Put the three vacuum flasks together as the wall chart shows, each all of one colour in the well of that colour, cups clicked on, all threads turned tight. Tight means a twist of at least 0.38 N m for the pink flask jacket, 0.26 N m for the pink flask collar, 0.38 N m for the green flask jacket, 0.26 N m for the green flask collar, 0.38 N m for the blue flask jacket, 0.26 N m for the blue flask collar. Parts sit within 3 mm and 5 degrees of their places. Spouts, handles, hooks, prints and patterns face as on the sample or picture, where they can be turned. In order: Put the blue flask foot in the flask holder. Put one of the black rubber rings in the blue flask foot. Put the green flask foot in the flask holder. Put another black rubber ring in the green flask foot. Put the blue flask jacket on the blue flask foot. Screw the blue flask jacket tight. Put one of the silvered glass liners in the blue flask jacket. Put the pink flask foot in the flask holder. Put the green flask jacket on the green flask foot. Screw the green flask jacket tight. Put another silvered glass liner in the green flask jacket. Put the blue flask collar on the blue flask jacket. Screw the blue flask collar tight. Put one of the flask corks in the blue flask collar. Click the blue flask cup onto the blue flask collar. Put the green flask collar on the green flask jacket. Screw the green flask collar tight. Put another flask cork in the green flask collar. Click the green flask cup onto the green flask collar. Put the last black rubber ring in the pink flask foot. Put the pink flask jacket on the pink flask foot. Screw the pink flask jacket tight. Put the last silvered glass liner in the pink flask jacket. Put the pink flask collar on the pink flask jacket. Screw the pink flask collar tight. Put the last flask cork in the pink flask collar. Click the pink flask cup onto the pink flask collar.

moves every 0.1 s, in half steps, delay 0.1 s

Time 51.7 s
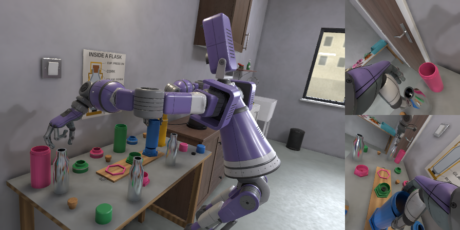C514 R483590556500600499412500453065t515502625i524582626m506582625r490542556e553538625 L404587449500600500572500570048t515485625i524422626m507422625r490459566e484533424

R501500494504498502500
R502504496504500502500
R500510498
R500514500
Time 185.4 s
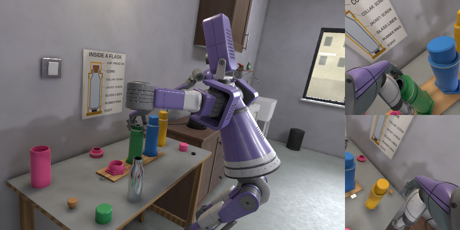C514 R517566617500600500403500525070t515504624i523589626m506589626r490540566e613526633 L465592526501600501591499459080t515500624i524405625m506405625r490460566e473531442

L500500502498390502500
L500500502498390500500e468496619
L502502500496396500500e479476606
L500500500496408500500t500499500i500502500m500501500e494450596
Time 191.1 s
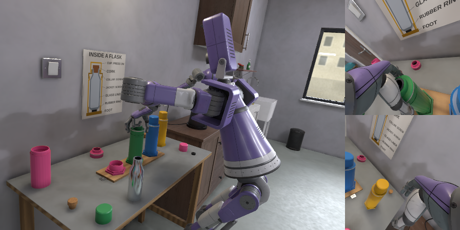C514 R517566617500600499403500525070t515504624i523589626m506589626r490540566e613524633 L465593526500600501592499538080t515501624i524406625m507406625r490460566e466526469

L500498500498446500500t500495500i500505500m500505500e505454553
L500500498498468500500i500505500m500505500e503472530
L500500500500484500500t500496500i500504500m500504500
L500500500t500499500i500501500m500501500
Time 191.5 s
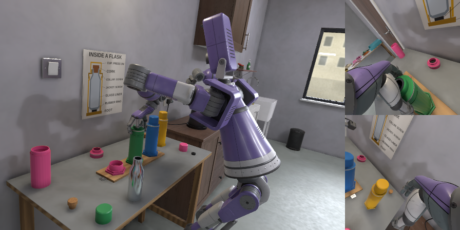C514 R517566617500600499403500525070t515504624i523589626m506589626r490540566e613524633 L465592526500600500573500569071t515496624i524411625m507411625r490460566e467519476

Lt501492500i500504500m500504499r500500499
Lt501482500i499509500m499509499r500500497
Lt501474498i499513500m499512498
L500500500500512500500r500500497
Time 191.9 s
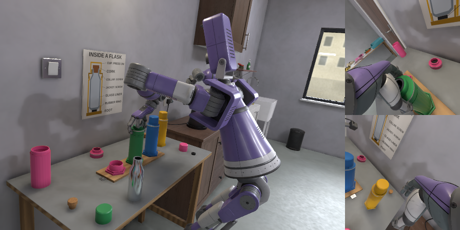C514 R517566617500600499403500525070t515504624i523589626m506589626r490540566e613524633 L465592526500600500572500569066t515493625i524412625m506412625r490460563e467519476

L500500500500546500500t501474497i499515499m500515498r500500497
L500500500500582500500e506484444
L500500500500600500500r500500497
L500502500500608500500m500513498r500499497
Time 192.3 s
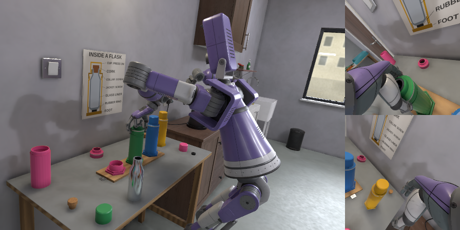C514 R517566617500600499403500525070t515504624i523589626m506589626r490540566e613524633 L465592526500600500597500524065t515493625i523413625m506413625r490460560e468517466

L500502500500612500500e526506386
L502502498500610500500e535526377
L502500498500608500500t502473497r500499498
L500502498500602500500
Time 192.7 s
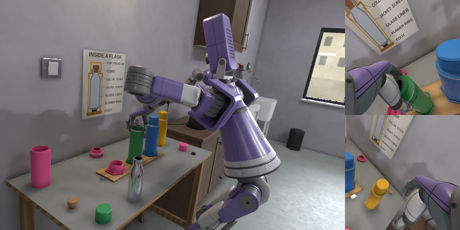C514 R517566617500600499403500525070t515504624i523589626m506589626r490540566e613524633 L465592526500600500584500445065t515493625i523413625m506413625r490459558e474522441

L500502500500594498500
L500502500500582498500r500499499
L500502500500576498500
L498502500500572500500
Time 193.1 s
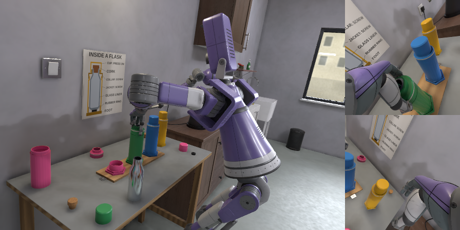C514 R517566618500600499403500525070t515504624i523589626m506589626r490540566e613524633 L465593526500600499535499406065t515493625i523413625m506413625r490457556e479524431

L498502500500572500500e494520501
L500502500500572500500e487532509
Re500504502 L500502498500580500500e482538520
L500502500500588500500
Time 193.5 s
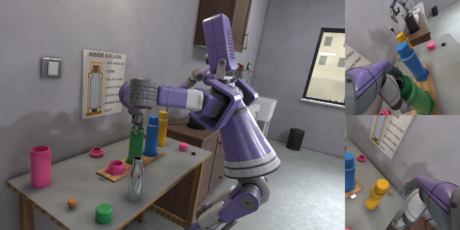C514 R517566617500600499403500525070t515504624i523589626m506589626r490540566e613525633 L465593526500600499481499402065t515493625i523413625m506413625r490457556e477530434

L500502500500594498500
L502502500500594498500t500475497i499513499
L502500500500572500500t500488499i500506500m500506499
L502498500500532500500t501500500i500499500m500499500
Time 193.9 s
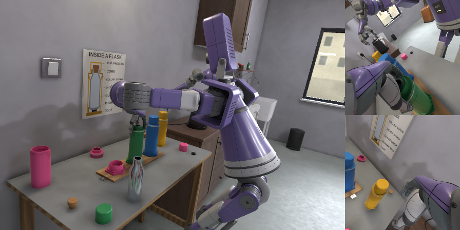C514 R517566618500600499403500525070t515504624i523589626m506589626r490540566e613525633 L465593526501600500427500432065t514494624i523413625m506414625r490457556e471533445

L500498500t500501500
Lt500501500i500498500m500498500
L500500500500500500500t500501500i500498500m500498500
Lt500502500i500497500m500497500
Lt500505500i500495500m500495500r500501504
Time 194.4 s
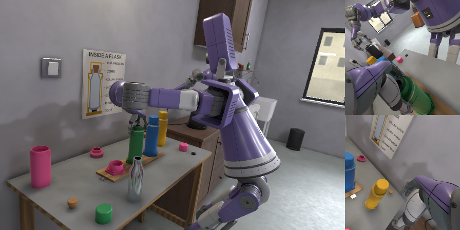C514 R517566618500600499403500525070t515504624i523589626m506589626r490540566e613525633 L465593526501600500424500435072t515497624i524410625m506410625r490457556e471533446

L500500500500498500500r500501505
L500500500500472500500t500502500r500501505
L500500500500440502500r500501505
L500500498500420502500r500501505e530488441
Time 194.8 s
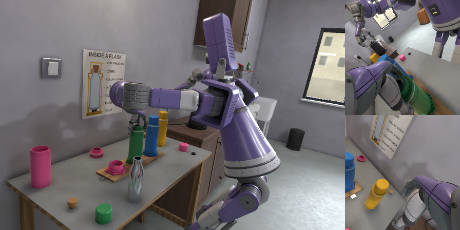C514 R517566618500600499403500525070t515504624i523589626m506589626r490540566e613525633 L465593526500600499440500420079t515501624i524406625m506406625r490459562e473533441

L500500498500412500500r500501504
L500500500500412500500
L502500500500418500500
L502498500502420500500
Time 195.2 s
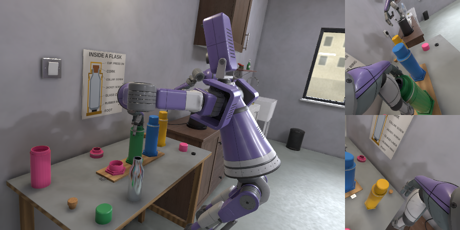C514 R517566618500600499403500525070t515504624i523589626m506589626r490540566e613525633 L465593526500600499500499400079t515500624i524406625m506406625r490460566e479531431

L502500500500422500500
L500500500500420500500
L498500502500418500500
L498500502502408500500
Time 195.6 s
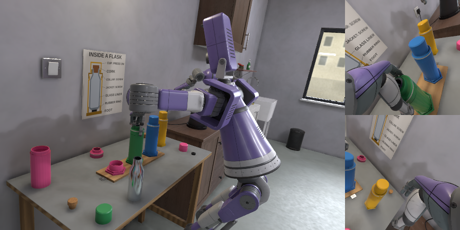C514 R517566617500600499403500525070t515504624i523589626m506589626r490540566e613525633 L466593526501600499555499417079t515500624i524406625m506406625r490460566e479531431

L498498502502398502500e461492564
L498500502500392502500
L498500502498390500500e452490616
L498500502498388500500
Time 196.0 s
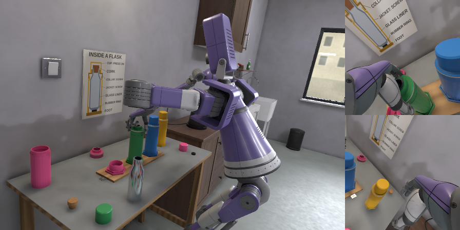C514 R517566617500600500403500525070t515504624i523589626m506589626r490540566e613525633 L465593526501600501598499480079t515500624i524406625m506406625r490460566e470530449

L498500500498390500500e472496620
L502502500498394500500e481474607
L502500500496408500500t500499500i500502500m500501500e494450594
L500498500496432500500t500495500i500506500m500505500e501450564
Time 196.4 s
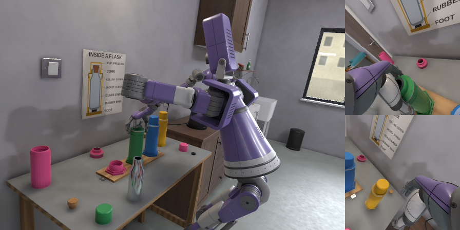C514 R517566618500600500403500525070t515504624i523589626m506589626r490540566e613525633 L465593526501600501585499553079t515500624i524406625m506406625r490460566e466525471

L500500500498456500500e505460545
L500500498500478500500t500495500i500505500m500505500
Li500502500m500501500
Lt501489501i500506501m500505500r500500498
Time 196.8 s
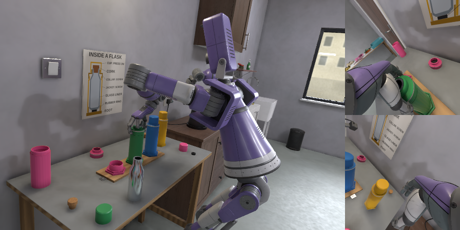C514 R517566617500600499403500525070t515504624i523589626m506589626r490540566e613525633 L465593526500600500572500570069t515495624i524412625m506411625r490460566e466520476

Lt501480499i499510500m500509499r500500497
Lt501478499i499511500m500510499
Lt501478498i499512500r500500497
L500500500500526500500t501477498i499513500m500511499r500500497
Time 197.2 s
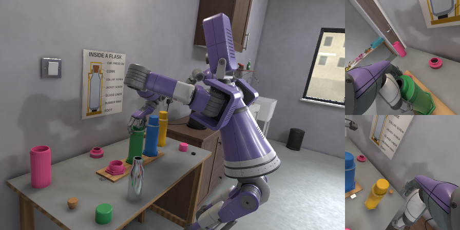C514 R517566618500600499403500525070t515504624i523589626m506589626r490540566e613525633 L465593526500600500572500569065t515493625i524412626m506413625r490460562e466520476

L500500500500562500500t501474497i499516499m500513498
L498500500500588500500r500500497e507488436
L500502500500604500500
L500502500500608500500e519498393
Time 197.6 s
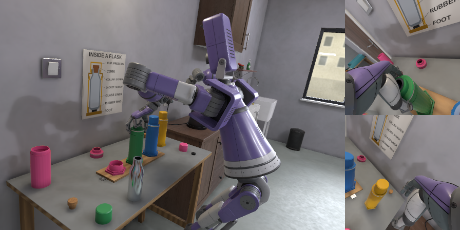C514 R517566617500600499403500525070t515504624i523589626m506589626r490540566e613525633 L465593526501600500599500516065t515493625i524413625m506413625r490460559e468519463

L500500500500610500500i498515499r500499498
L502502500500612500500
L502502500500610500500
L500502498500602498500r500499499
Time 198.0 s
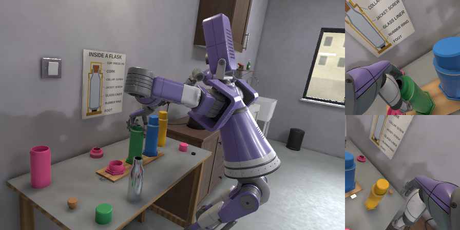C514 R517566617500600499403500525070t515504624i523589626m506589626r490540566e613525633 L465593526500600499579499439065t515493625i524413625m505413625r490459557e475522439

L500502498502590498500
L500502500502580498500
L500502500500574500500
L498502500500570500500e498514498
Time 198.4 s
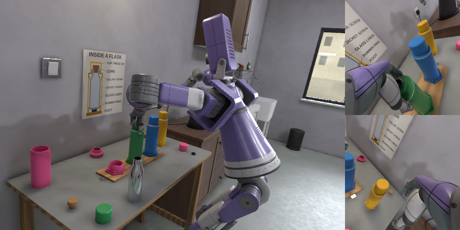C514 R517566617500600499403500525070t515504624i523589626m506589626r490540566e613525633 L465593526500600500528500404065t515493625i524413625m505413625r490458556e479524431

L498502500500570500500e492530503
Re500504502 L500502500500576500500e484536514
L500502500500584500500
L500502500500590498500
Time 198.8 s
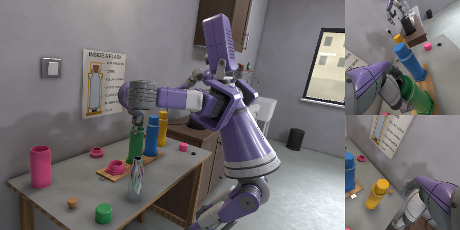C514 R517566617500600500403500525070t515504624i523589626m506589626r490540566e613526633 L465593526500600500472500404065t515493625i523413625m505413625r490458556e476530435

L502502500500588500500
L502500500502578500500
L502500500500546500500t497473496r500499499
hold
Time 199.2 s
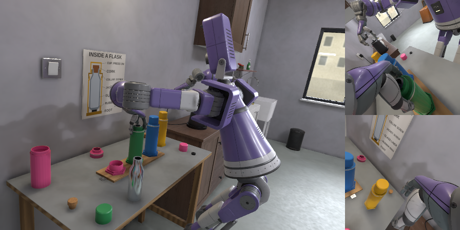C514 R517566618500600499403500525070t515504624i523589626m506589626r490540566e613526633 L465593526500600500429500430065t520493625i522413625m505415625r490458556e471533444

Lt493473496i500515499
hold
hold
R498500496498500500500 Lt491473496i501515499m502510498
R495498487492502503500
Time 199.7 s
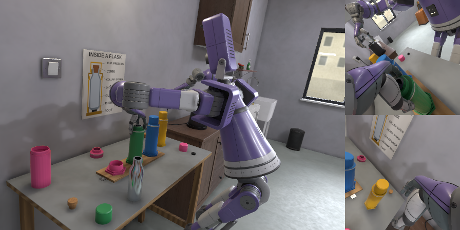C514 R517566617500600499403500525070t515504624i523589626m506589626r490540566e613526633 L465593526500600500429500430065t520493625i522413625m504415625r490457555e471532445

R493496475483504504500
R490496465473508505500 Lt490473496m502510499
R485492454465512506500
R484486444455514507500 Lt489473496
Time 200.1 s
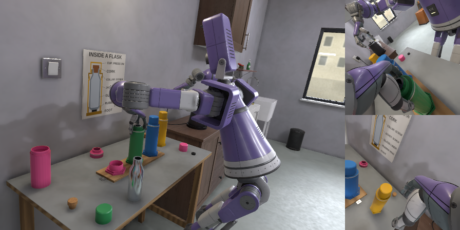C514 R515565611496599484404501529070t515504624i523589626m506589626r490540566e612526633 L465593526500600500429500430065t519493624i523413625m505414625r490457555e471532445

R480480436447516509500
R479472427439520508500 Lt488473496
R478464425429524503500
R476450421420528500500
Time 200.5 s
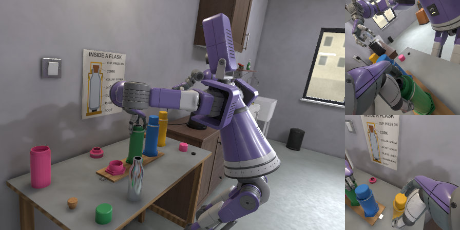C514 R510559595486584447409511540070t515504624i523589626m506589626r490540566e611526634 L465593526500600500429500429065t518493624i523413625m505414625r490457555e471532444

R476440425414528497500 Lt487473495i501515499m503511498
R475430431404530492500
R474420443397532485500
R472414457390532479500 Lt486473495i501514499
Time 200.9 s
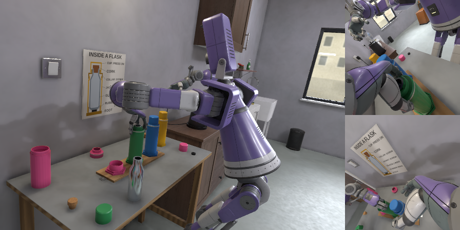C514 R504543578472534410420543541070t515504624i523589626m506589626r490540566e608527634 L465593526500600500429500429065t518493624i523413625m505414625r490457555e471532444

R471410473382532472500
R469410491377532467500
R469418511375530461500e490518503 Le497500506
R467432529370526456500
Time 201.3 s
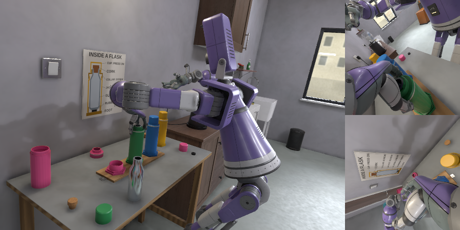C514 R496521574450463422440580501070t515504624i523589626m506589626r490540566e606529635 L465593526500600500430500429065t517493624i523413625m505414625r490457555e471532444

R465446545364522452500
R462462556360522449500
R463482565360520449500
R465500569354520451500
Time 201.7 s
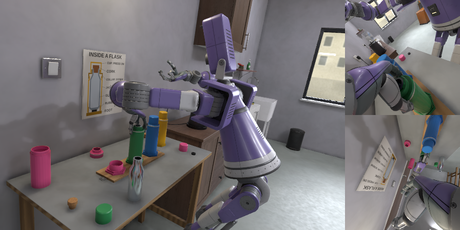C514 R487510587421439490462561430070t515504624i523589626m506589626r490540566e603532635 L465593526500600500430500429065t517493624i523413625m505414625r490457555e471532444

R469520569356520453500e484520502
R475540564354520451500
R483556550358520453500
R490574539362524454500
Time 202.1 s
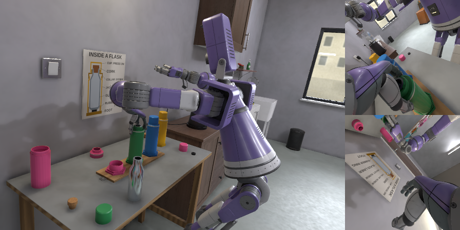C514 R481518603411495545457480412070t515504624i523589626m506589626r490540566e600536636 L465593526500600500430500429065t517493624i523413625m505414625r490457555e471532444

R499576534372530457500
R507566533392536459500e480514500
R513548533420538460500e474506499
R519540528440538460500e476500502
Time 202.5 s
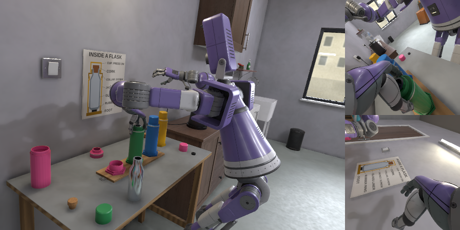C514 R482535611431561538428440465070t515504624i523589626m506589626r490540566e596539636 L465593526500600500430500429065t517493624i523413625m505414625r490457555e471532444

R528534517452534459500e476496502
R533534507458528459500e476494500
R538530498462524462500e480494500
R541524492469520465500e482496500 Li502514500m503511499
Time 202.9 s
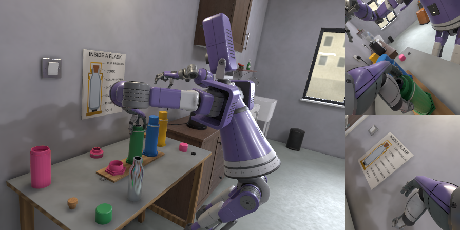C514 R489544613461589524409459504070t515504624i523589626m506589626r490540566e591538636 L465593526500600500430500429065t517493624i523413625m505414625r490457555e471532444

R541520488473516465500e482496500
R538514486477512467500e484494500
R536510486483508472500e484494498
R533508487486506476500e488498499
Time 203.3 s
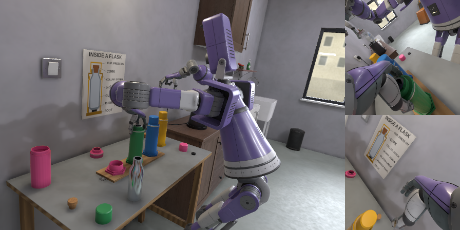C514 R499548610486599508403485520070t515504624i523589626m506589626r490540566e588537636 L465593526500600500430500429065t518493624i524413626m506414625r490457555e471532444

R529506489488506481500e490498499
R521504490491504485500
R513500493495502491500 L502500500500508500500
R506500499498500496500
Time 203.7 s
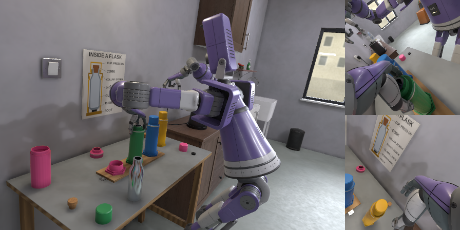C514 R505549607499600500403499524070t515504624i523589626m506589626r490540566e586537636 L465593526500600500430500429065t518493624i524413626m506414625r490457555e471532444

hold
hold
hold
R492516503500492500500t500506501i500496500m500495500 Lt493485499i501508500m501506499
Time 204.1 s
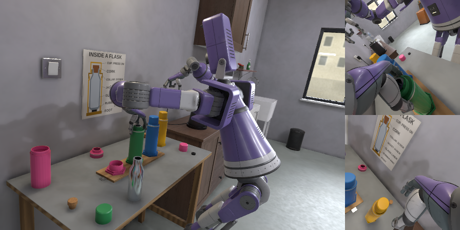C514 R505550607500600500403500524070t515504624i523589626m506589626r490540566e586536636 L465593526500600500430500429065t518493624i524413626m506414625r490457555e471532444

R481536508500482500500t500512501i500490500m500489500 L502498498t499499500i500501500m500501500
R472556515500478500500t500506500i500494500m500493500 Lt500501500i500499500m500499500
R464572520500478500500t500509499m500497499r500500499 L502496500500504500500t499501500i500498500m501498500
R458586522500478500500t500499500i500499500m500498500r499500500 L500482500500492500500t499501500i500498500m501497500
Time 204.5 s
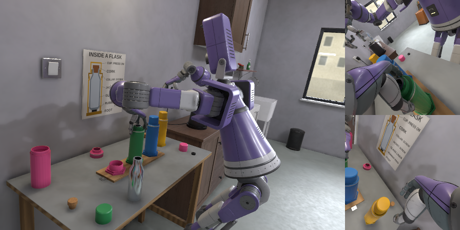C514 R499561610500600500400500509053t515514624i523582626m506581625r490540566e587542636 L465593526500600500429500430069t519496624i524411626m506412626r490457555e471532444

R456588522500478502500t500499500m500499500r499500500 L498464500500478500500t499502500i500497500m500497500
R456586522500478502500t501513498i500491499m500492499r500500499 L500440498500470500500t499508500i500492500m500493500r500501503
R455590524500478500500t500502500i500498500m500498500r501500500 L507428491500468500500t498508500m500492500r500501505
R453590523500478500500t500507499i500496499m500496499 L524454466500468500500t498505500i500496500m500494500r500501506
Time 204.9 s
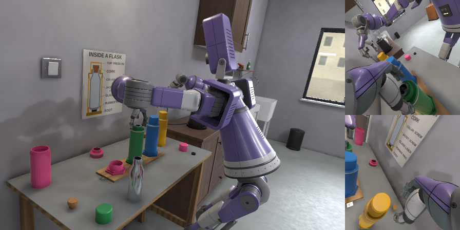C514 R490580615501600500400501492040t516521624i523576625m506575625r490540565e583551634 L466581525500600500444500417083t517503624i524404626m506405626r490458558e474529438

R453588523502478502500t499495500i500501500m501502500r500500501 L540492440500468500500r500501505
R454588521502478502500t500496500e467532487 L546522424500468498500t499499500r500501505
R456588522500480502500m500502501e461530484 L538540420500468498500r500501504
R455588524500480500500 L523548418500470498500r500501503
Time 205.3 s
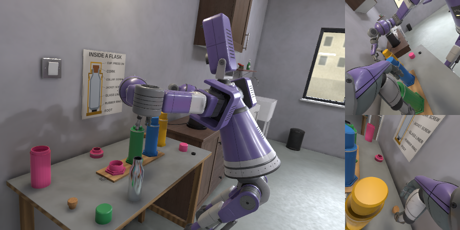C514 R480599620500600499403500476046t515517624i523577625m507577625r490540566e576558631 L474584510500600500466500406085t516503624i524403626m506403626r490459564e488533420

R453588523502478500500 L504548418500470500500
R456586522502478500500 L490546421498468500500
R460578520500478502500 L484540426498468500500
R468564517500478502500 L482532440500468500500
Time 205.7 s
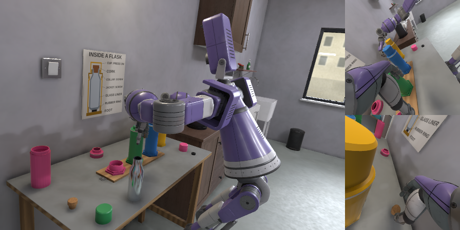C514 R470618625500600499408500461046t515516624i523577625m506577626r490540566e563566624 L473594493500600500489500401085t515503624i524403626m506403626r490460566e505539407

R477544512502480500500 L486522458500472500500
R487522507502488500500 L494512479500484500500
R496508504 L499504494498494500500
hold
